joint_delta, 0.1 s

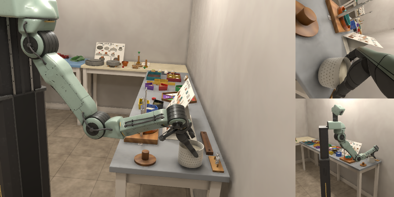R joints -17 33 79 47 -95 -113, 646 343 84, 43 37 -82, -65 76 0, 115, tips 19 -13 147, 31 126 149, 8 126 150, -13 49 80. Torso joints 653. Base. Camera 1039 -694 632, -50 82 -29, 84 54 5

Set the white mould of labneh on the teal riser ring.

R500500499500501500500t501502501i499499500m500499500r500500499
